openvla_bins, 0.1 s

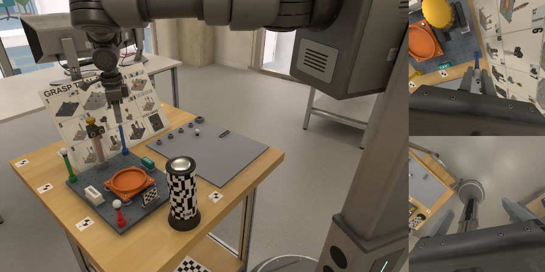R 501 -429 895, 1 85 53, 94 -19 28, 110. L -293 -63 930, 1 85 53, -32 -50 81, 20. Base. Camera 601, -1 -85 -53

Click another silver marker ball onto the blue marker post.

128 128 128 128 128 128 255 128 130 129 128 128 128 0 128 128 128
